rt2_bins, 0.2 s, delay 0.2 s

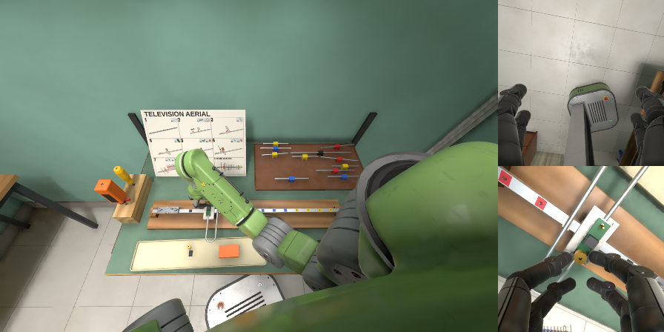R 465 -18 80, 7 1 -100, -20 98 -1, 20, tips 18 -18 147, 18 18 147, -18 15 146, -18 -15 146. L 19 541 134, 0 0 -100, 96 -28 0, 126, tips 18 74 147, 18 -74 147, -18 -74 147, -18 74 147. Base. Head -25 55. Camera 97 -29 774, 52 -24 -82, -42 -91 0

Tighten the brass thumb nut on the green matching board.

0 128 128 128 128 128 128 223 128 132 127 128 125 128 128 126 128 128 129 128 128 128 128 128 128 128 0 128 128 128 128 128 128 128 128 128 128 128 128 128 128 128 128 128
